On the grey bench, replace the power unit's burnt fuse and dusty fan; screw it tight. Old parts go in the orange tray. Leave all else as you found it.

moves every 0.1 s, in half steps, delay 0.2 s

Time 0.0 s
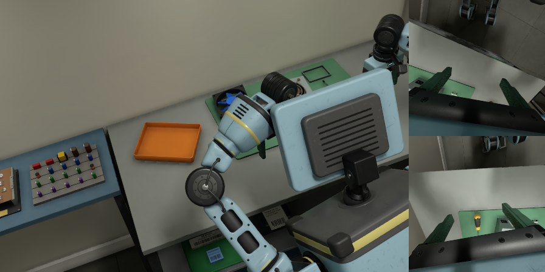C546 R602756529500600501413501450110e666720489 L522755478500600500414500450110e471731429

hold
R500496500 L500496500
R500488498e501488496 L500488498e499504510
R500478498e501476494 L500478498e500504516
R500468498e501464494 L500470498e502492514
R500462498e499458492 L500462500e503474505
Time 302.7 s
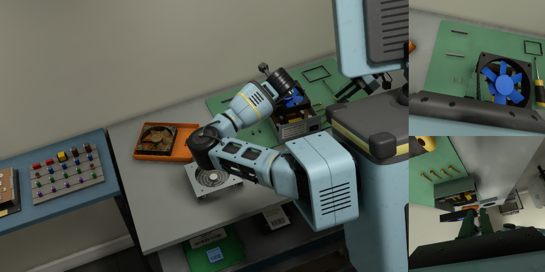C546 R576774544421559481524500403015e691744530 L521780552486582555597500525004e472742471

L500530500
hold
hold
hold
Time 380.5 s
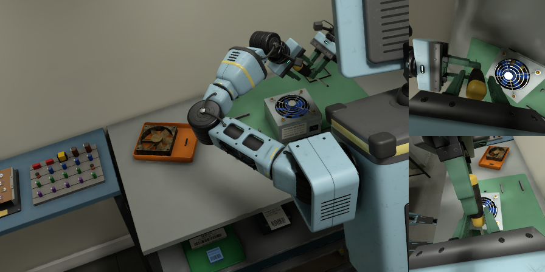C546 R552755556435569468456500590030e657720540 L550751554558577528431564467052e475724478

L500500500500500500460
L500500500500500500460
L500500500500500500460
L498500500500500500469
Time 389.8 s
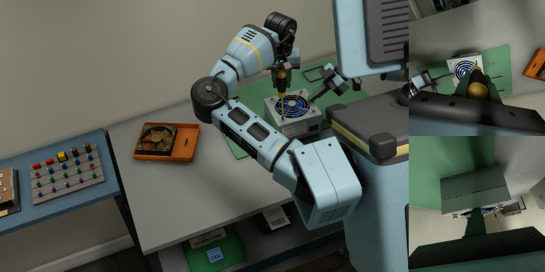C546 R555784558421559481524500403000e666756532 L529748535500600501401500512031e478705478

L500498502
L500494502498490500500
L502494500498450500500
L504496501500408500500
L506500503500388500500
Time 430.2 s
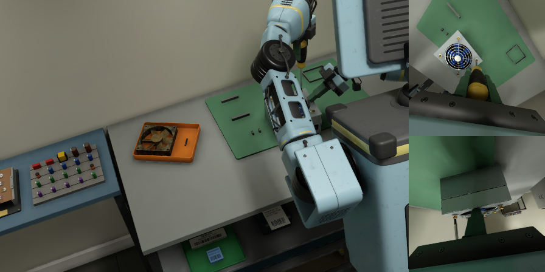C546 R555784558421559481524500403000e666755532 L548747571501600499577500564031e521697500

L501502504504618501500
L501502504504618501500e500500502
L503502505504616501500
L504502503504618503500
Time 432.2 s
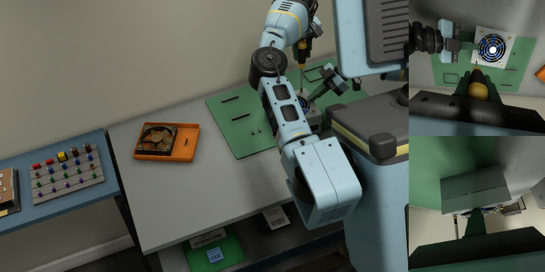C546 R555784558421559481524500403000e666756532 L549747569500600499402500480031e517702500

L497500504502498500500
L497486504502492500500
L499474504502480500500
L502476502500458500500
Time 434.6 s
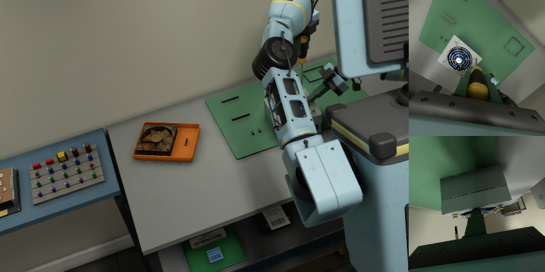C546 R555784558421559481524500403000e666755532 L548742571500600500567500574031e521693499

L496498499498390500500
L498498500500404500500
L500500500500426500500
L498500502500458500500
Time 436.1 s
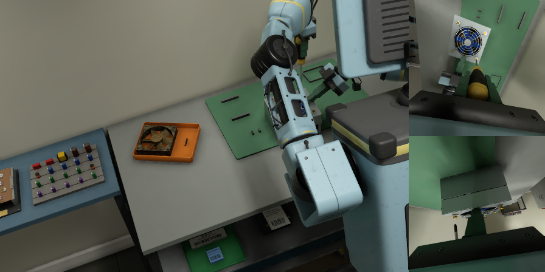C546 R555784558421559481524500403000e666755532 L547744570500600500466500594031e520692498

L500512502
L500508502
hold
hold
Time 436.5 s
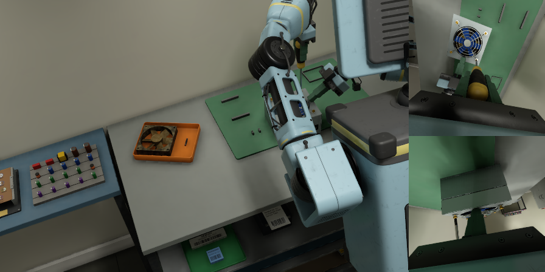C546 R555784558421559481524500403000e666755532 L547747570500600500466500594031e519692498

hold
hold
L498490502
L498478502
L500472502
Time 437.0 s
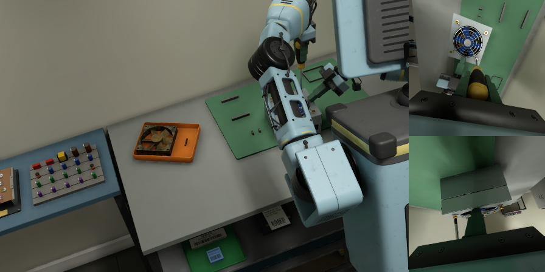C546 R555784558421559481524500403000e666755532 L547747570501600500466500594031e519693498

L502476500
L500486502
hold
hold
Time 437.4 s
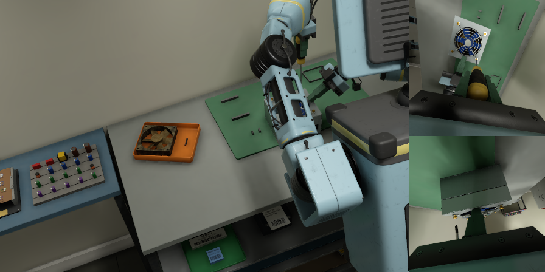C546 R555784558421559481524500403000e666755532 L547742570500600501466499594031e520691498

hold
L500500500
hold
hold
hold
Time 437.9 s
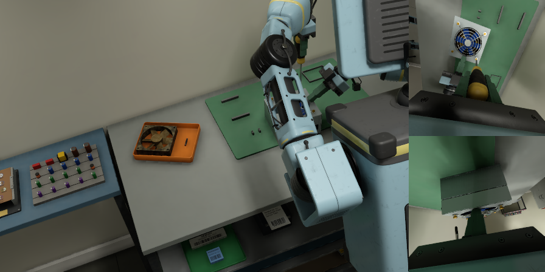C546 R555784558421559481524500403000e666755532 L547742570500600500466500594031e521691497

L500512502
L500522502
L500522502e502500502
L500516502e502498500
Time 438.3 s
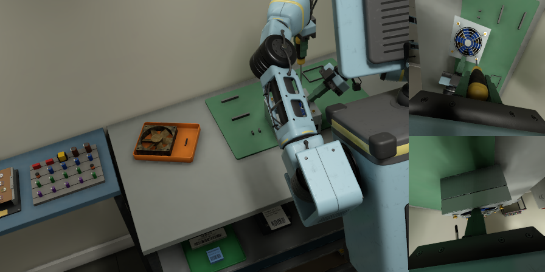C546 R555784558421559481524500403000e666755532 L547744570500600500466500594031e520691498

L502512502
L500514502
L498508502
L498504502
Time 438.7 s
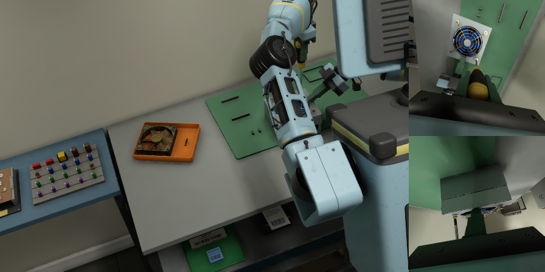C546 R555784558421559481524500403000e666755532 L548747570500600500466500594031e520692498

hold
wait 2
L500506502
L499506504500508502500
L499508504500548502500
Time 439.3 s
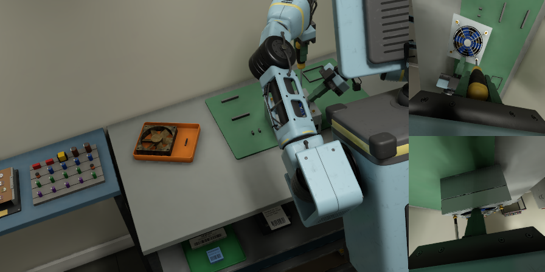C546 R555784558421559481524500403000e666755532 L547747570500600500466500594031e520692498

L499508506500592500500
L499508506500614500500
L499508506502618500500
L501508506502620500500
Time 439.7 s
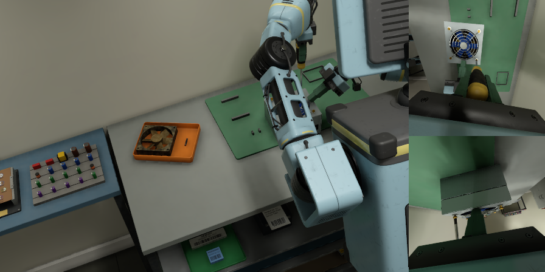C546 R555784558421559481524500403000e666755532 L548747570500600500511500599031e520694499

L501508506500620500500
L501508504502620502500
L501508504502620502500
L501508504502620500500
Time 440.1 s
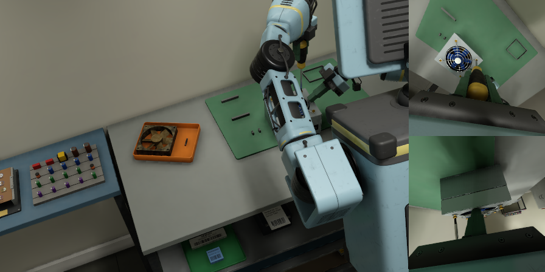C546 R555784558421559481524500403000e666755532 L548747571500600500584500555031e520697500

L502508502502618502500
L502508502502618502500
L502508502500618502500e502504500
Re500496502 L500508502502618502500
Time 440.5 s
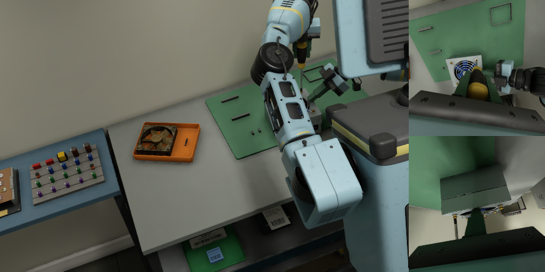C546 R555784558421559481524500403000e666755532 L549747571500600500598500480031e519698500

L500506500502618500500
L498506500502618500500
L498506500502620502500
L498506500502620502500
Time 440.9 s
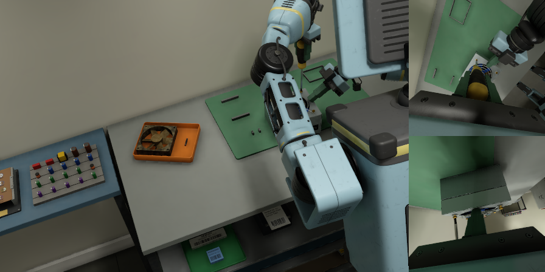C546 R556784558422559481524501403000e666755533 L549747570500600500547500412031e519699500

L498506500502618502500
L496506499502620500500
L496506501502618500500
L496506501502618500500
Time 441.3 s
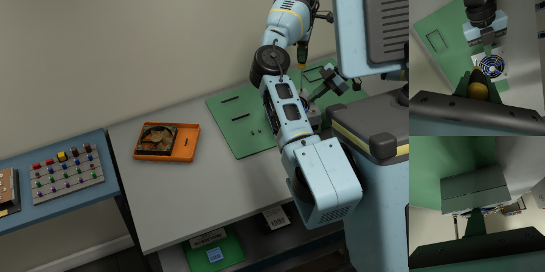C546 R555784558421559481524500403000e666755533 L550747569500600500451500413031e517701500

L496506501502612502500
L495506503502570500500
L497506504
L499506504500504502500
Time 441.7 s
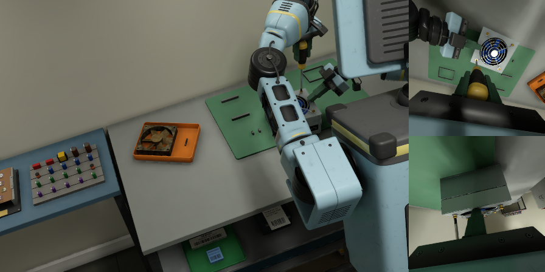C546 R555784558421559481524500403000e666755533 L549748569500600500405500470031e516702500

hold
hold
hold
L498500502
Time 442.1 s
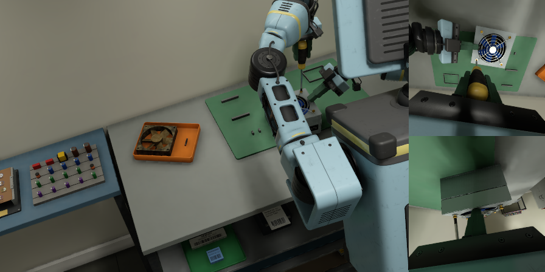C546 R555784558421559481524500403000e666755533 L549748569500600500402500480031e516702500

L500496502502492500500
L502494502500452500500
L503496505500408500500
L503500505500388500500e508488501
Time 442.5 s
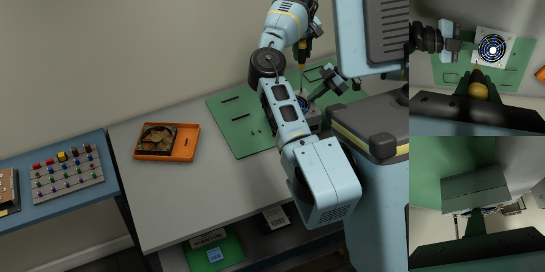C546 R555784558421559481524500403000e666755533 L549747569500600500406500466031e516702500

L503500505500384500500
L501500504498382500500
L501502504498382500500
L499500506500382500500
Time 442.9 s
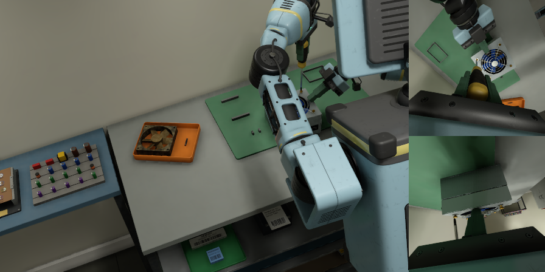C546 R555784558421559481524500403000e666755533 L550747570500600500455500411031e517700500

L499500506500382500500
L497500506500382500500
L497500506500384500500
L497500504500382500500e504488499
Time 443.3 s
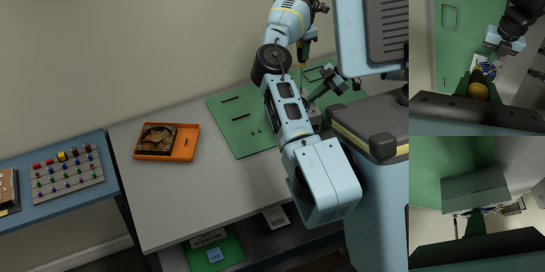C546 R555784558421559481524500403000e666755533 L549747571500600500540500409031e519700500

L497502504498382500500
L495502503498384500500
L495500503500382500500
L494500501500382500500
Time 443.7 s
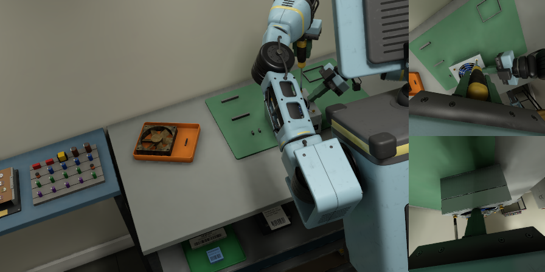C546 R555784558421559481524500403000e666755533 L549747571500600500599500484031e520698500

L494500499500382500500
L496500499498382500500
L498500500498382500500e505486497
L498502498498384500500
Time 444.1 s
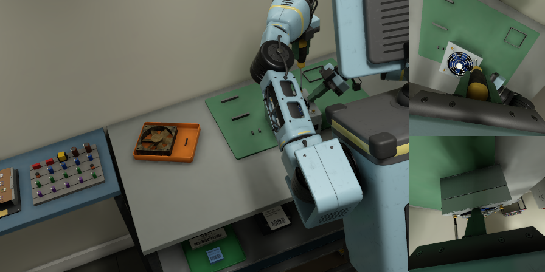C546 R555784558421559481524500403000e666755533 L548747571500600500574500567031e520696499

L496500497500384500500
L498502498498382500500
L498500498498390500500
L500506498498432500500
